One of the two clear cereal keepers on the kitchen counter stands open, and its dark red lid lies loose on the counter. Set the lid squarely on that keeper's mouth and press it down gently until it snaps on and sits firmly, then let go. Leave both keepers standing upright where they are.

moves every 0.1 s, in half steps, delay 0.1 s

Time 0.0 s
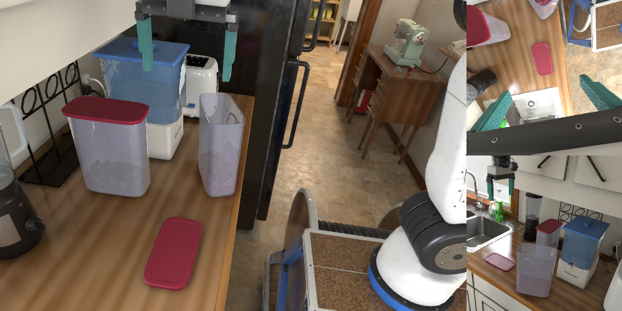C535 R485544366500600500599500490110

hold
R499520497
R495552491
R493578488
R492594485
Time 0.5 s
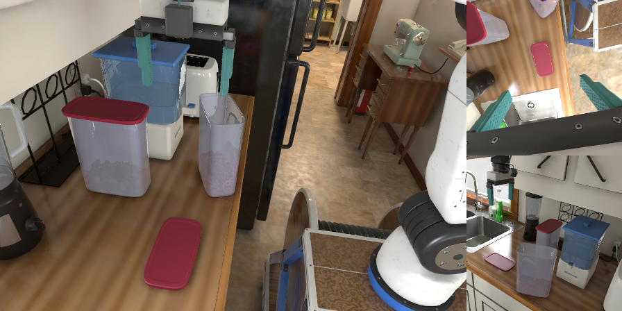C535 R484552365500600500599500490110

R492602485
R494606486
R493606488
R493604488
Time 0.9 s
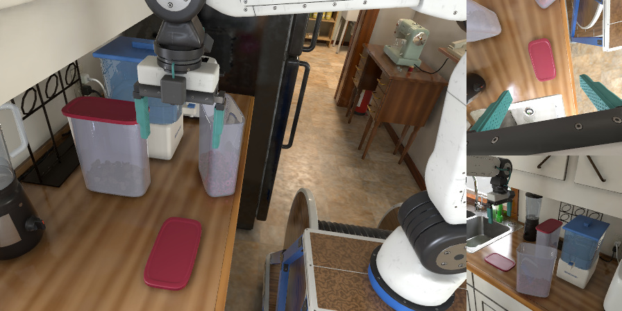C535 R483575361500600500599500490110

R495606488
R495604488
R495604491
R495604491
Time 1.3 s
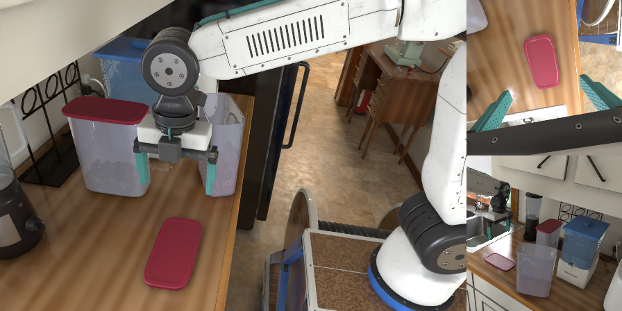C535 R481599359500600500599500490110

R496596494
R498584495
R498572495
R497558496
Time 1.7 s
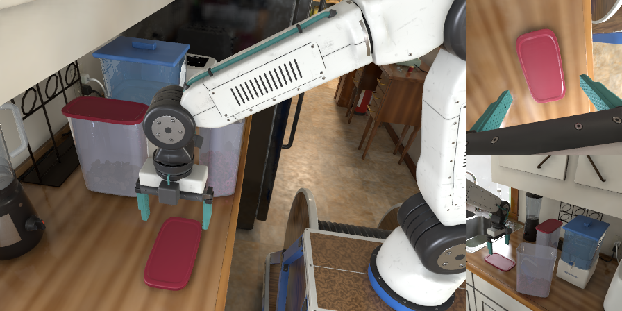C535 R480619357500600500599500490110

R498538499
R500514500
hold
hold
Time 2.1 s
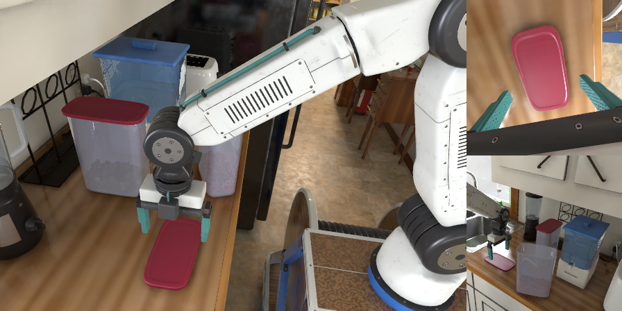C535 R480626357500600500599500490110

R500504500
R500522500
R497542501
R497548501
R497546501
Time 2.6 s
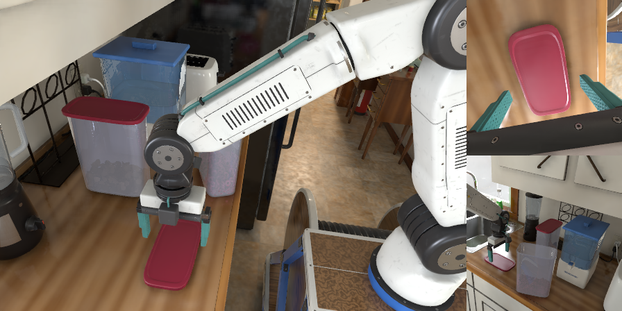C535 R480631357500600500599500490110

R500536500
R502526501
R500514500
R500504500
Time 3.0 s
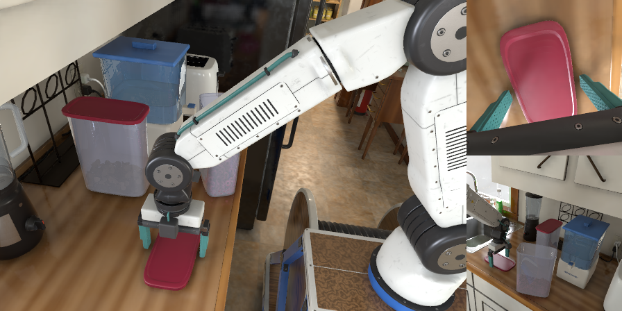C535 R480639357500600500599500490110

hold
R500498500500500500470
hold
hold
hold
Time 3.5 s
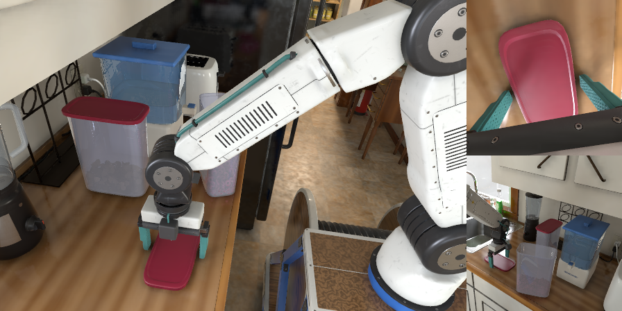C535 R480640357500600500599500490110

hold
hold
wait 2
R503474504
R505444509
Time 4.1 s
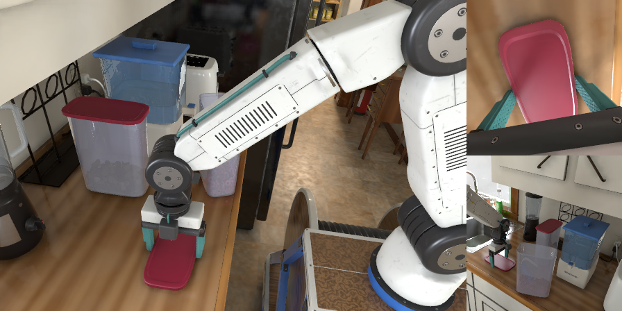C535 R480640357500600500599500490096

R507422512
R508412515500498500500
R510404516500494500500
R510402516500492500500
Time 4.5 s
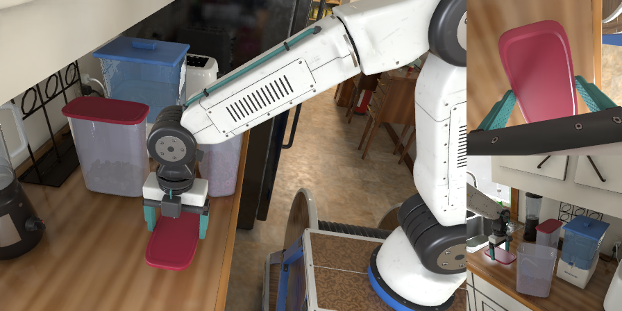C535 R481624360500600500600500490096

R510402516500490500500
R509402518501488498500
R512404526501488498500
R518408536500490500500
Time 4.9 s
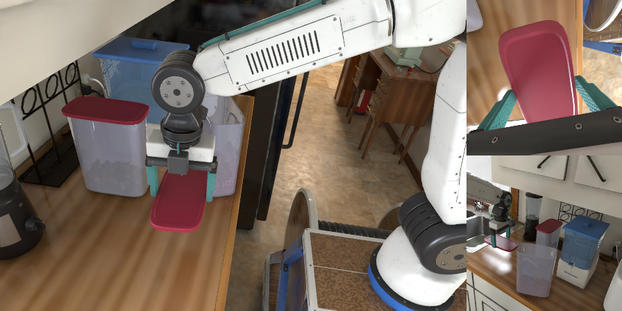C535 R483602363500600500600500498096

R526418546500490500500
R532428558500490500500
R537442569500488500500
R544458579501488498500
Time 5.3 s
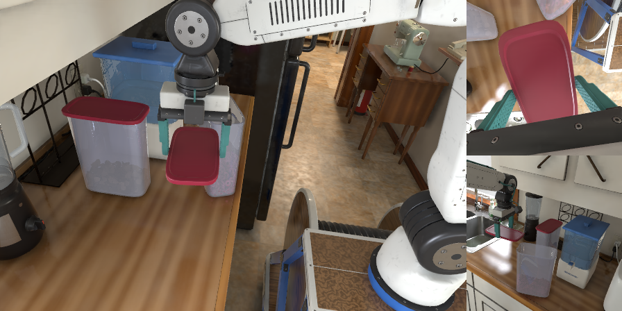C535 R488583373500600500600500506096

R547474585503490499500
R549488586502490501500
R549496586500488500500
R546500587501488498500
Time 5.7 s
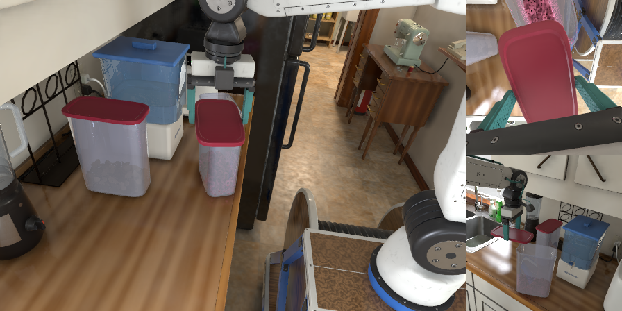C535 R499577392499600500599501515096

R546502587503490499500
R546502583503490499500
R541502576500490500500
R535502566500492500500
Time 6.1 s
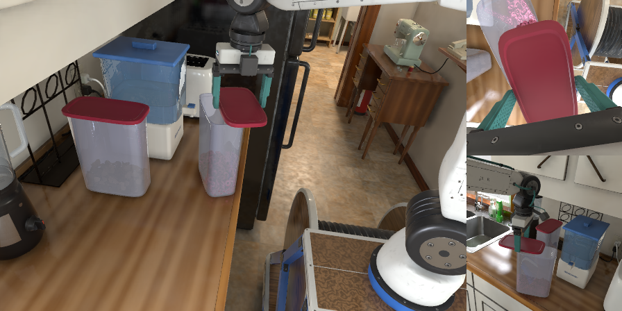C535 R509577411500600500597500524096

R531500555501494498500
R525500544503494499500
R513500524
R504500506500500500500
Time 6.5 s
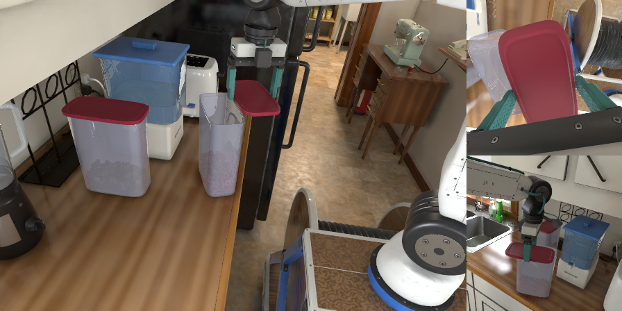C535 R516577423500600500596500529096

hold
hold
R479514503499500506500
R455526505497500510500
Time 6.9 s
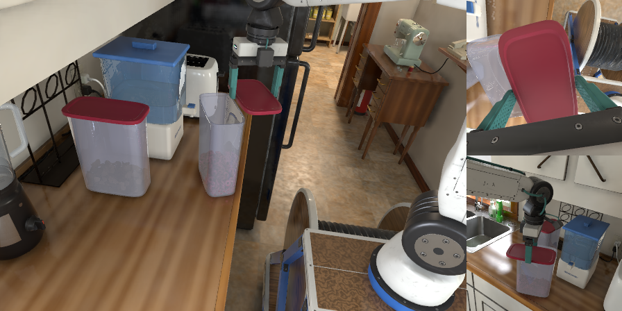C535 R517577424500600500596500529096

R448530497497500512500
R452524490497500510500
R457514488
R461508488499500502500
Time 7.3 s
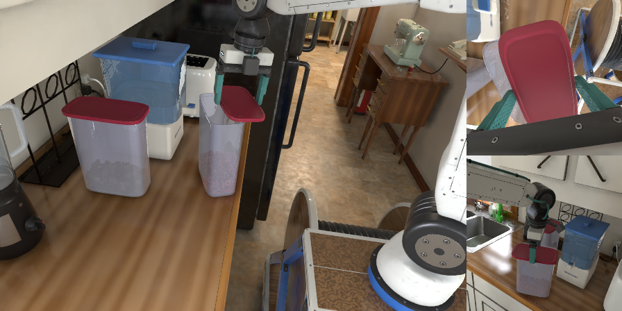C535 R506583424493600498595508529096

R469504490
R477502493
R482498496
R488500497501500498500
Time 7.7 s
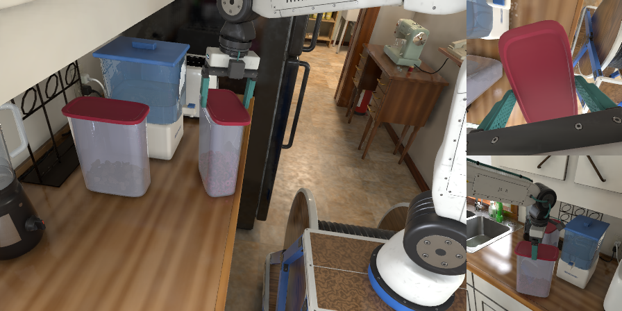C535 R499584421492600498595508529096

R495504497501500494500
R498504499503500490500
R502506501503500488500
R502506501503500490500
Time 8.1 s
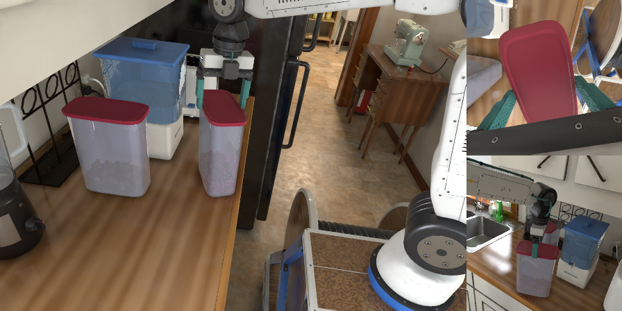C535 R498585421496600499596504529096

R500504500
hold
R500502500
hold
hold
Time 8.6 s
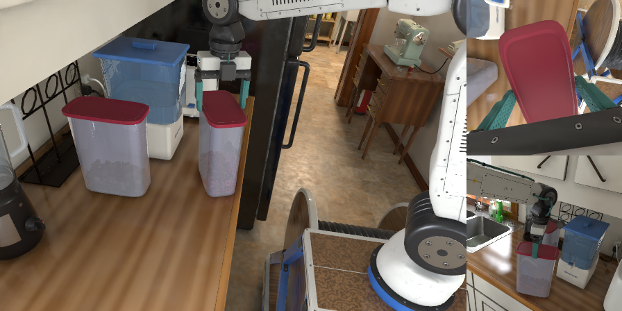C535 R498585421500600500596500529096

R500508500
R500512500
R500518500
R500522500
hold
R500522500
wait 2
R500510500
R500502500500500500514
R500500500
hold
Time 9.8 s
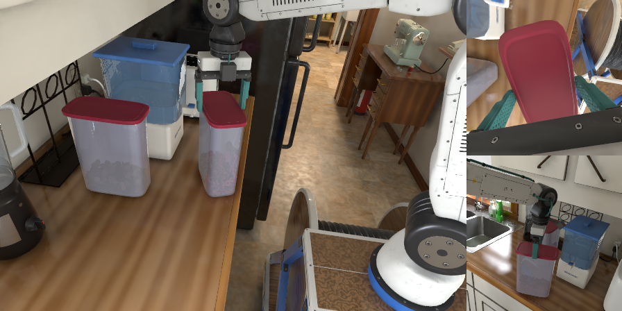C535 R498586421500600500596500529096

hold
hold
hold
R500496500
R500474500
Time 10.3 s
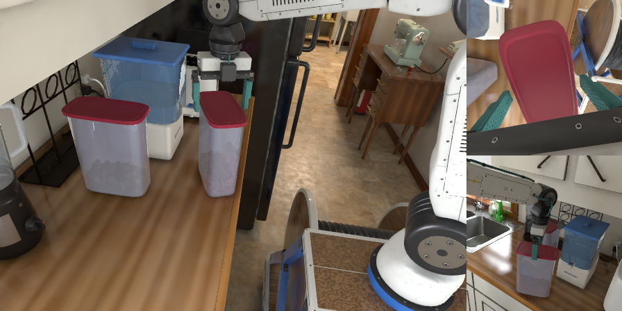C535 R498586421500600500596500529110

R503448499
R512430495
R521424488
R533430483
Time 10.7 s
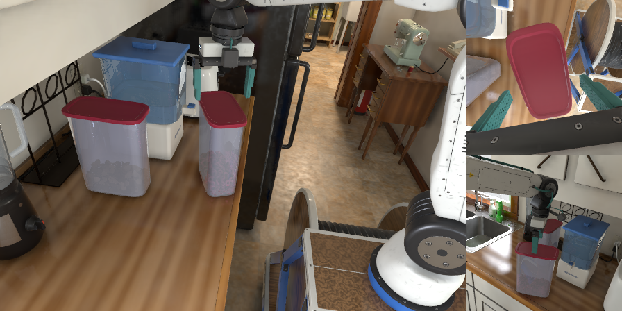C535 R499576421500600500596500529110

R538444481
R538458481
R533470483
R520484490
